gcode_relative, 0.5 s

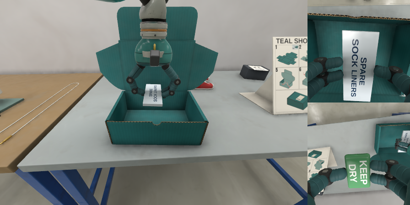R 427 -252 1188, 21 0 -98, 0 100 0, 34, tips 0 -27 130, 12 25 130, -12 25 130. L 497 2 902, -1 1 -100, 2 100 1, 47, tips 0 32 130, 12 -32 132, -12 -32 132. Base. Head 0 32. Camera 198 0 1061, 85 0 -52, 0 -100 0

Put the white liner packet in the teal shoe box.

T1 G91 G1 X0.0 Y0.0 Z0.0 A0.0 B0.0 C0.0 S19.4
T2 G91 G1 X1.4 Y-7.1 Z-89.7 A-0.2 B0.3 C0.1 S42.9
